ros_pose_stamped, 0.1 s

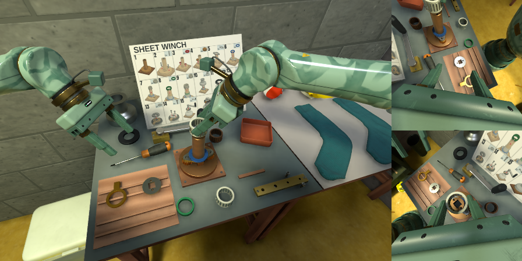R 531 32 961, 8 56 -82, 99 -15 -1, 48. L 465 226 953, -10 -57 -82, -98 17 0, 68. Base. Head 6 46. Camera 180 8 1296, 70 7 -72, 10 -100 0
right_pose: {position: {x: 0.5313, y: 0.0323, z: 0.9610}, orientation: {x: -0.723, y: -0.624, z: -0.223, w: 0.196}}
right_gripper: {position: 0.0480}
left_pose: {position: {x: 0.4651, y: 0.2258, z: 0.9526}, orientation: {x: 0.613, y: -0.730, z: 0.196, w: 0.232}}
left_gripper: {position: 0.0678}
base: {forward: 0.0000, left: 0.0000, turn_left: 0.000}
head: {pan: 0.100, tilt: 0.797}

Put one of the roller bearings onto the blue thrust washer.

right_pose: {position: {x: 0.5289, y: 0.0322, z: 0.9554}, orientation: {x: -0.723, y: -0.624, z: -0.223, w: 0.196}}
right_gripper: {position: 0.0399}
left_pose: {position: {x: 0.4651, y: 0.2257, z: 0.9526}, orientation: {x: 0.613, y: -0.730, z: 0.196, w: 0.232}}
head: {pan: 0.102, tilt: 0.797}
